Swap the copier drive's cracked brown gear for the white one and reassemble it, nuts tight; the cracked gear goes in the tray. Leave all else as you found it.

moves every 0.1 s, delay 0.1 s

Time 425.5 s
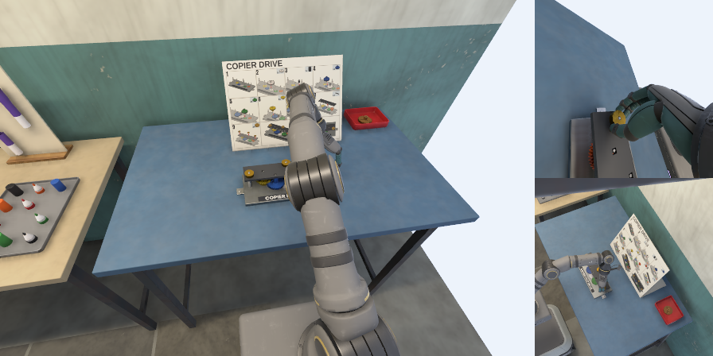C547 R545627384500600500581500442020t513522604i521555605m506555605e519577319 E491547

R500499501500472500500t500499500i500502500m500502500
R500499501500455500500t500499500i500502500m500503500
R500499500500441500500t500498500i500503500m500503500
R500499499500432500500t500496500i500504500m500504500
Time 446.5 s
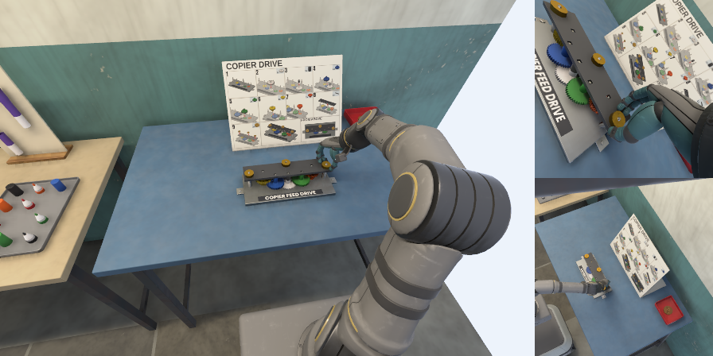C547 R545627384502600499441502581032t513517604i520561605m505562605e549556291 E491547

R501500501500426502500
R500501501499427501500
R501501500499440500500
R500501499499462500500
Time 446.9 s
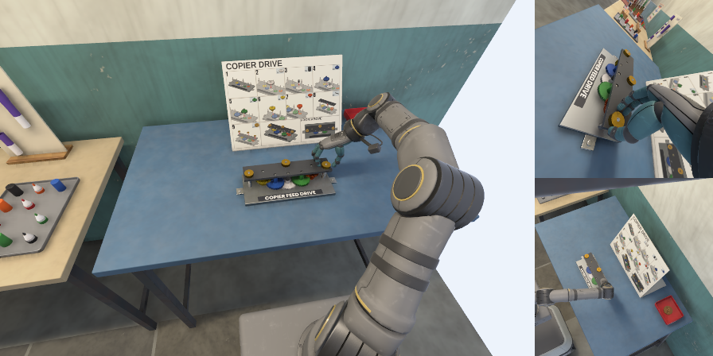C547 R545626384500600501400500509032t513517604i520561605m505562605e559571308 E491547

hold
R500500499
hold
hold
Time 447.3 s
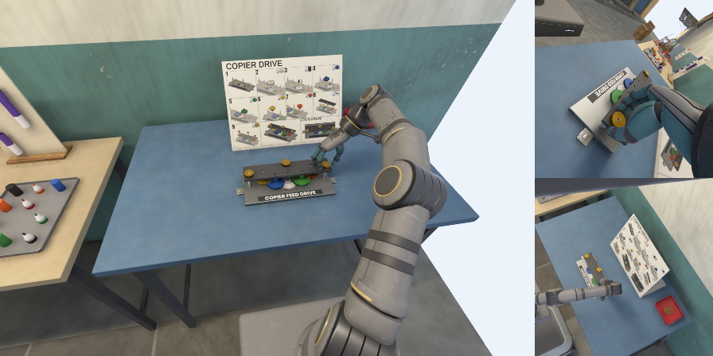C547 R545627384500600500403500476032t513517604i520561605m505562605e558579316 E491547

R500500501500501500500t500504500i500495500m500495500
R500500501500503500500m500490500
R500500501500506500500t500504500i500495500m500496500
R500500500500510500500t499504500i499495500m500495500
R500500500500517500500t500504499i499498499m500498499
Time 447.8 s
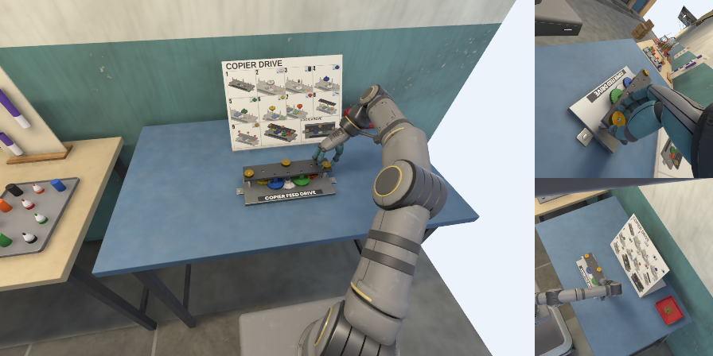C547 R545627384500600500402500479024t513520604i520557605m505556605e558579315 E491547

R501500500500525500500t501512497i499495498m500494498
R501499500500538500500t502519494i499492497m499491496
R501499500501549500500t502520494i499491498
R500499499501557500500t502520494i498490498m499489496
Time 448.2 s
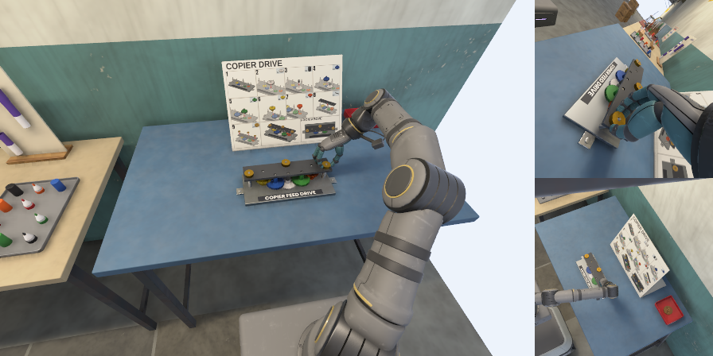C547 R545627384500600500400500504020t513522604i520555605m505555605e559572309 E491547

R500499500500560500500i498490497
R500499500500561500500t502522493i498489497m500487496
R500499501500561500500t502523492i499488496m500487495
R500499501500561500500
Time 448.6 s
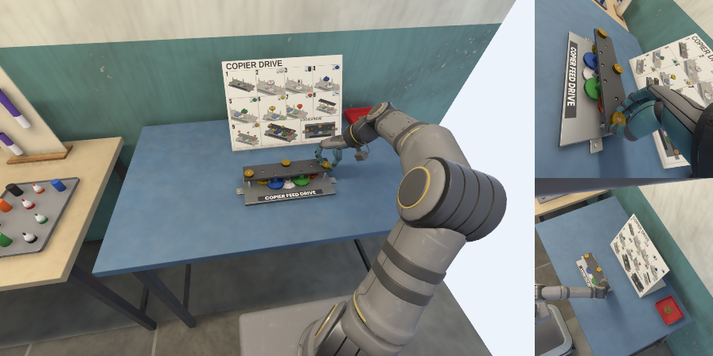C547 R545627384500600499423500564019t513523604i520554605m505555605e553559295 E491547

R500499501500561500500
R500499501500556500500
R500499500501551500500
R500499500501547500500
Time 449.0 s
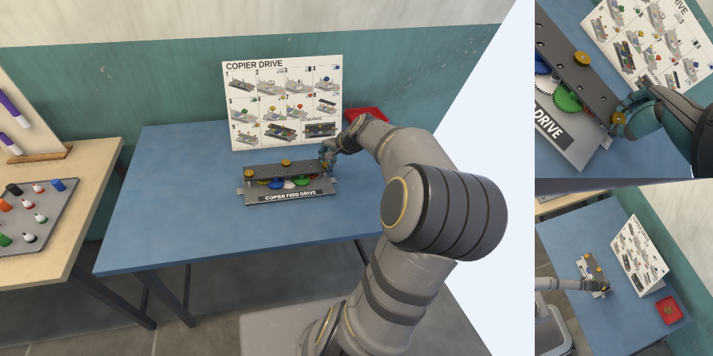C547 R545627384500600499482501598019t512523604i521553605m505555605e542553286 E491547

R500500500500545500500
R500500500500542499500
R501500500500539499500
R501499500500536499500
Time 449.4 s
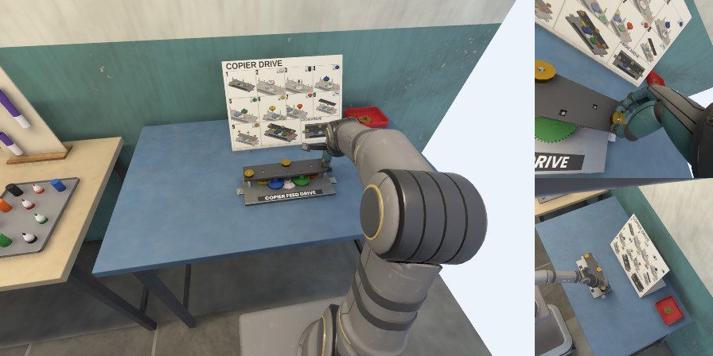C547 R545627384499600500533501594019t512523604i521553605m505555606e535552285 E491547

R501499500500535499500
R501500500499534499500
R500500499499534499500t504522492m499486494
R500500499499534499500
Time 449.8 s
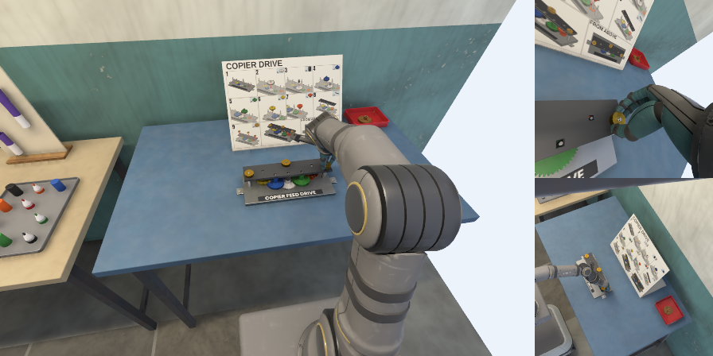C547 R545627384499600501568500574019t512523604i521553605m505555606e533553288 E491547

R500500499499534499500
R500500499499534499500
R500500499499533499500
R500500499499527500500
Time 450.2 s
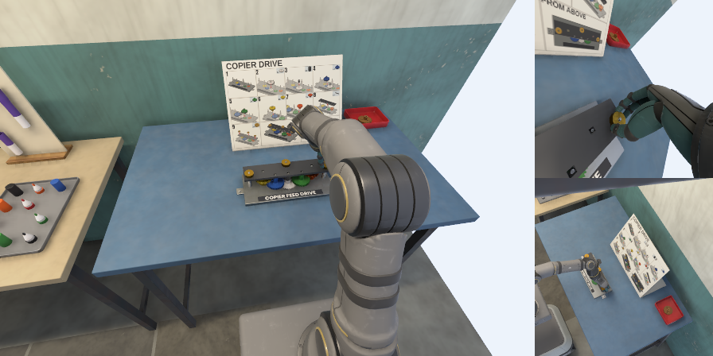C547 R545627384499600501590500543019t512523604i521553605m504555606e530556295 E491547

R500500499499520500500t507522492
R500500499499514500500
R500499499500499500500
hold
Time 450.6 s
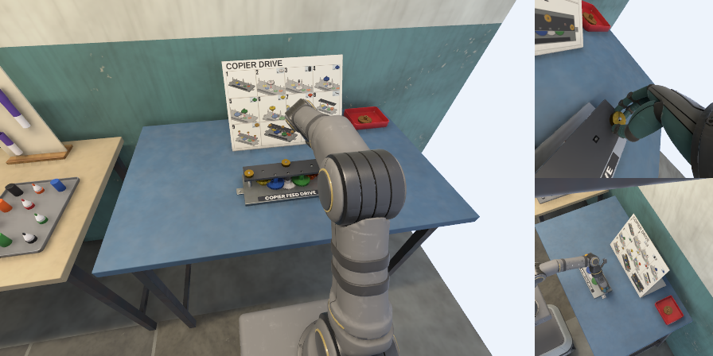C547 R545627384500600501598500518018t510524604i522553605m504555606e528559301 E491547

hold
hold
hold
R501499500500498500500t507519494i496489497m501488495
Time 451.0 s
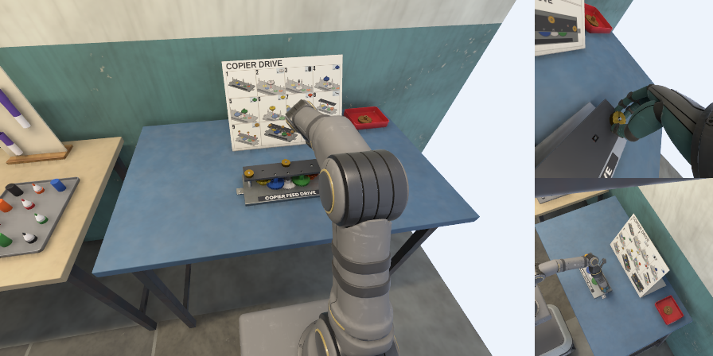C547 R545627384499600501597500522018t511524604i522553605m504555606e528558300 E491547

R501499500500496500500t503508498i498496499m501495498
Rt500499500i501500500m500501500
Ri500501500
R500499500t500499500i500502500m499502500
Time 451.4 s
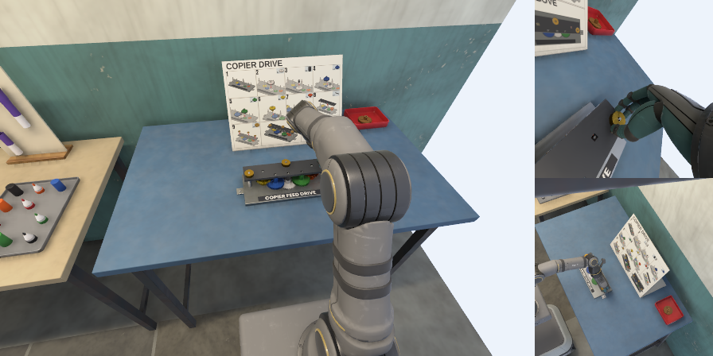C547 R545627384499600501597500526021t511522604i523555606m504556606e528558299 E491547

R500497500t500499500i500502500m500502500
R500488500499499500500t500496500i500505500m500505500
R500477500499496500500t501490500i500511499m501509500
R502464498500485500500t501487500i498514499m501512499
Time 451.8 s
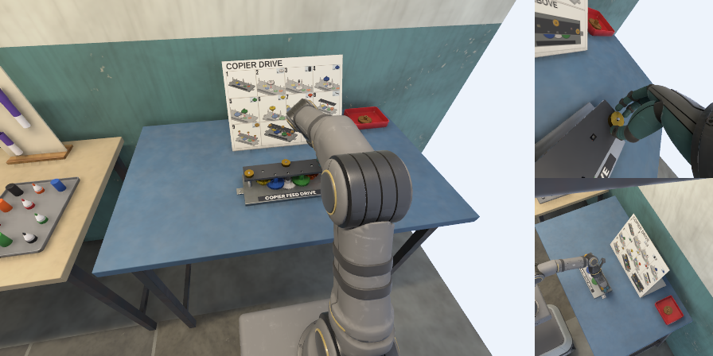C547 R545626384499600501597500526025t511521604i523557606m504559606e529558299 E491547

R503456494500472500500t501490500
R506456487500462500500i498505500
R508462480499458500500m501502500
R511473473500457499500
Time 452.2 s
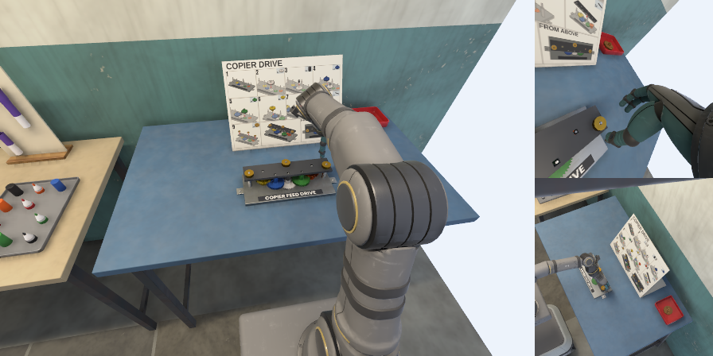C547 R546612381499600500584501554050t512508604i520571605m505570605e531553290 E491547

R513482467500457499500
R515490462500457499500
R516495459500458500500
R514499463500465500500
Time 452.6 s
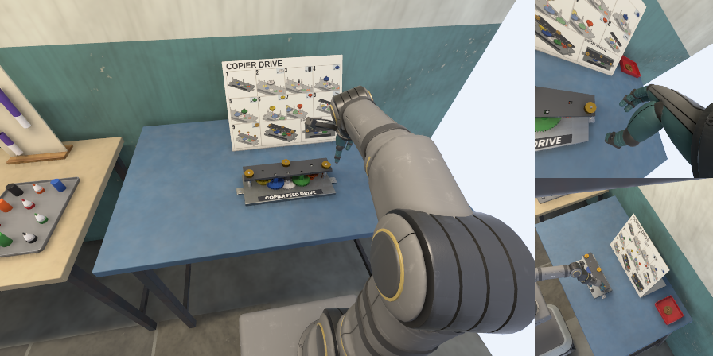C547 R550606371500600500549500587050t512508604i520571605m505571605e534549271 E491547

R512500469500473500500
R507500481
R504500491499492500500
hold
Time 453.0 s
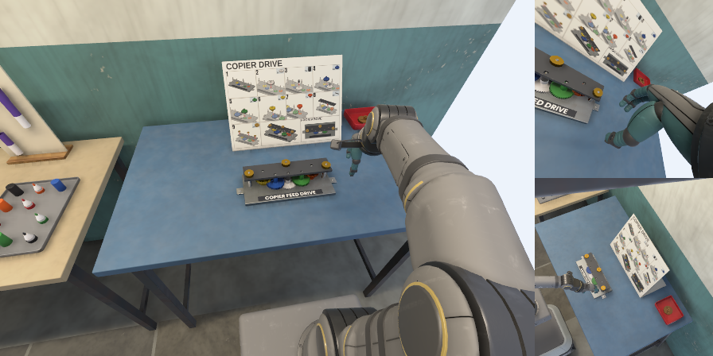C547 R553606361500600501522499598050t512508604i520571605m505571605e536550259 E491547

hold
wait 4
R501501501
hold
hold
